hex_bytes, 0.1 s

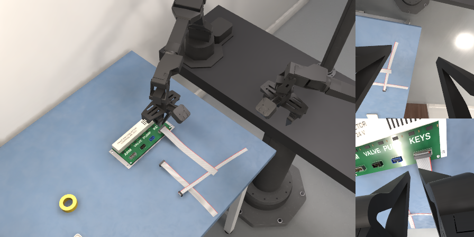R -63 1137 777, -2 99 -10, 67 9 74, 14. L 316 1020 721, 2 100 -4, 67 -4 -74, 66. Camera 1217, 0 82 58, 100 0 0

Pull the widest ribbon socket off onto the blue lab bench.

80C81B82C7C181B8005E2800800800800800800000
